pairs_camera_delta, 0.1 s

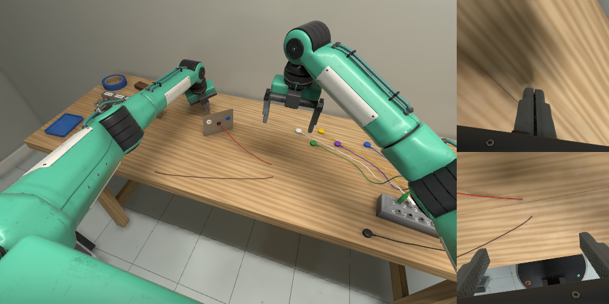R 159 -79 631, 0 68 73, 94 24 -23, 110. L -89 -187 983, 17 42 89, 92 -40 1, 1. Camera 1430, 0 -68 -73

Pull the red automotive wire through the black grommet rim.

R: rotation rx=+0.1 ry=+0.0 rz=+0.0 | L: position x=-8 y=-7 z=+18 rotation rx=+3.9 ry=+1.5 rz=-1.4 grip=-1
